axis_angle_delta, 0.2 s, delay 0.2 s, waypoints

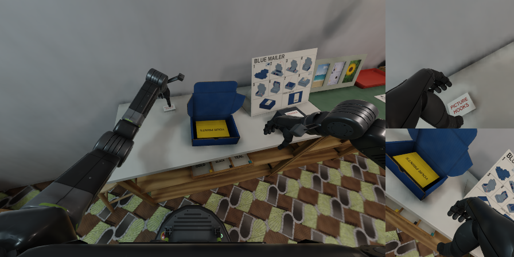R 382 -320 939, -7 -2 -100, 96 26 -7, 60, tips 15 9 125, 21 84 125, 4 84 125, -13 85 121, -28 87 109. L 688 140 886, 4 -10 -99, -95 -30 -1, 66, tips 15 -6 124, 21 -87 126, 4 -87 125, -13 -87 122, -27 -90 109. Base. Head 0 48. Camera 98 -2 1359, 63 0 -78, 0 -100 0

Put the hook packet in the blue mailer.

right position: 0.0 0.0 0.0; rotation: -0.76 -0.65 0.08 0.1; gripper: 5.9; thumb: 0.0 0.0 0.0; index: 0.0 0.0 0.0; middle: 0.0 0.0 0.0; ring: 0.0 0.0 0.0; little: 0.0 0.0 0.0
left position: -0.1 0.1 -1.6; rotation: 0.48 -0.69 0.55 0.2; gripper: 6.6; thumb: 0.0 0.0 0.0; index: 0.0 0.0 0.0; middle: 0.0 0.0 0.0; ring: 0.0 0.0 0.0; little: 0.0 0.0 0.0
base: 0.0 0.0 0.0
head: 0.1 0.0
